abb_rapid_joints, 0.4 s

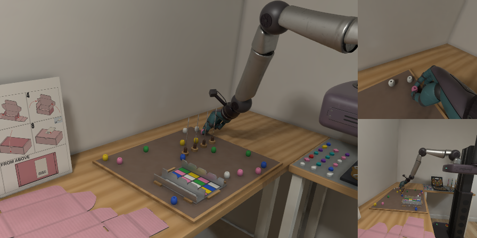R joints 7 86 -11 71 -4 -23 61, 695 -136 29, 38 32 -87, 64 -77 0, 3, tips 16 34 124, 16 62 125, 6 44 72, -10 40 64, -21 39 58. Torso joints 882. Base. Camera -160 971 593, 63 -69 -35, -71 -69 9
MoveAbsJ [7.4,86.4,-10.8,71.1,-3.8,-23.2,60.8], vmax, fine, tool0;
g_MoveTo 3.4;
Set_thumb [15.5,34.5,124.1];
Set_index [16.2,62.3,124.8];
Set_middle [6.2,43.5,72.3];
Set_ring [-9.9,40.0,63.5];
Set_little [-21.2,39.5,57.5];
Set_torso [881.8];
Set_base [0.0,0.0,0.0];

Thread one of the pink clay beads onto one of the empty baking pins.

MoveAbsJ [11.2,76.3,-7.2,80.2,-15.2,-23.9,61.5], vmax, fine, tool0;
g_MoveTo 0.0;
Set_thumb [16.5,48.1,119.7];
Set_index [18.2,48.8,120.4];
Set_middle [6.2,43.6,67.7];
Set_ring [-9.9,40.0,59.0];
Set_little [-21.0,39.6,54.3];
Set_base [-0.1,0.0,0.0];
